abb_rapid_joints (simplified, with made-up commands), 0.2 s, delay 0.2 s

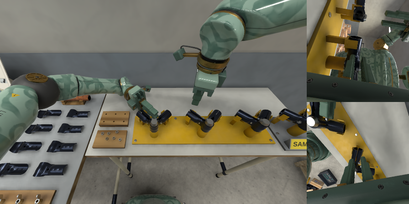R joints 143 30 -128 116 -82 77 -25, 428 -141 160, -1 0 -100, 94 -33 -1, 16. L joints 91 16 -119 63 -27 108 -71, 420 -4 87, -73 -68 1, -5 6 100, 15. Torso joints 270. Base. Head 0 50. Camera 172 0 451, 64 0 -77, 0 -100 0
T_ROB_R: MoveAbsJ [143.1,29.9,-127.7,116.3,-81.5,77.2,-25.4], v10, fine, tool0;
T_ROB_R: g_MoveTo 15.7;
T_ROB_L: MoveAbsJ [91.2,15.7,-119.1,63.4,-27.3,108.4,-71.3], v10, fine, tool0;
T_ROB_L: g_MoveTo 15.5;
Set_torso [270.4];
Set_base [0.0,0.0,0.0];
Set_head [0.1,49.9];

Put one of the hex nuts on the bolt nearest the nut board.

T_ROB_L: MoveAbsJ [91.3,15.8,-119.0,63.1,-27.6,109.0,-71.4], v30, fine, tool0;
Set_base [-0.1,0.1,0.0];
